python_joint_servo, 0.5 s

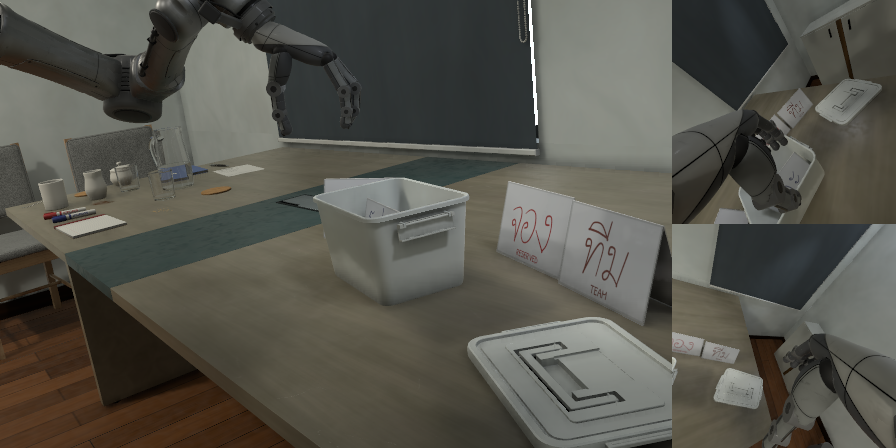R joints 113 24 -70 61 -103 87 -118, 667 129 564, 0 0 -100, 100 0 0, 104, tips 9 -10 133, 25 112 135, 7 113 135, -11 113 131. L joints 19 63 -17 132 41 -88 53, 562 375 288, 0 1 -100, -100 -10 0, 70, tips 12 -10 134, 25 -95 135, 6 -97 135, -11 -96 131. Torso joints 789. Camera 768 -524 373, -21 95 -25, 97 18 -14
right.servo_j([1.975, 0.414, -1.226, 1.072, -1.806, 1.523, -2.066])
right.gripper.move(0.104)
right.move_thumb(0.009, -0.010, 0.133)
right.move_index(0.025, 0.112, 0.135)
right.move_middle(0.007, 0.113, 0.135)
right.move_ring(-0.011, 0.113, 0.131)
left.servo_j([0.327, 1.091, -0.294, 2.300, 0.718, -1.528, 0.934])
left.gripper.move(0.070)
left.move_thumb(0.012, -0.010, 0.134)
left.move_index(0.025, -0.095, 0.135)
left.move_middle(0.006, -0.097, 0.135)
left.move_ring(-0.011, -0.096, 0.131)
torso.move(0.789)

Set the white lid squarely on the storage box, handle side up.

right.servo_j([1.976, 0.414, -1.225, 1.072, -1.805, 1.524, -2.066])
left.servo_j([0.565, 0.839, -0.561, 2.068, 0.503, -1.574, 1.016])
left.gripper.move(0.071)
left.move_thumb(0.011, -0.007, 0.134)
left.move_index(0.025, -0.094, 0.135)
left.move_middle(0.006, -0.095, 0.135)
left.move_ring(-0.011, -0.095, 0.131)
